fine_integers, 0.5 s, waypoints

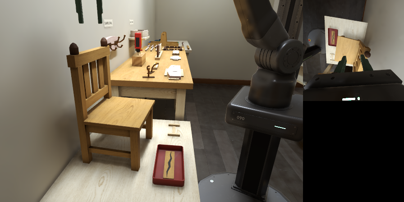R 490 -484 530, 0 0 -100, 65 -76 0, 44. Base. Camera 941 35 531, -78 -51 -37, -55 83 1
49044,-48404,53023,-29488,-10832,20,4405,0,0,0

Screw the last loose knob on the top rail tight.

48285,-46737,53803,-28863,-12380,32,4405,-9,0,0
